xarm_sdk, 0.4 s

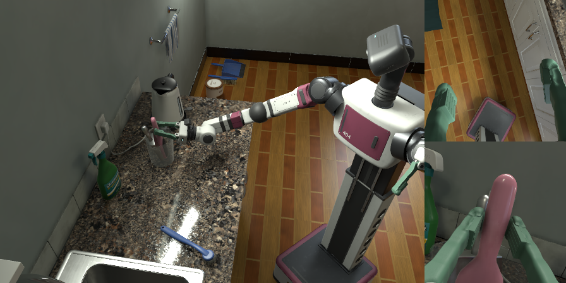R 591 -602 193, 80 -57 21, -59 -81 4, 27. L 296 295 450, 53 20 -83, 67 -70 26, 100. Camera 1074 493 1243, -41 -59 -69, -82 58 -1
right.set_servo_cartesian([591.5, -601.5, 193.5, 10.4, -77.9, 133.9])
right.set_gripper_position(230)
left.set_servo_cartesian([296.2, 295.2, 450.3, 162.7, -30.1, 52.5])
left.set_gripper_position(850)

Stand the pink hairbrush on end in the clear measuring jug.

right.set_servo_cartesian([591.1, -601.0, 190.8, 10.5, -78.1, 133.7])
right.set_gripper_position(0)
left.set_servo_cartesian([295.9, 295.7, 450.2, 162.7, -30.1, 52.6])
